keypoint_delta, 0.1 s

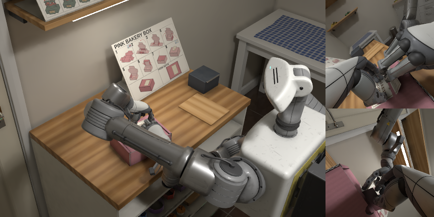R -23 1073 1196, -17 52 84, -48 -79 39, 14, tips 16 35 134, 25 65 135, 7 65 135, -11 43 71. L -50 1090 1236, 1 100 1, -79 2 -61, 34, tips 14 -26 134, 25 -76 135, 7 -76 135, -11 -43 71. Base. Camera 2040, 2 62 78, 100 -3 0

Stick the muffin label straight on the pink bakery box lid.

R499500500499497502503504498t500501500i500499501m500499500r500500500 L499506499498501499505500504t500502501i500500500m500500500r500500499 B500500500
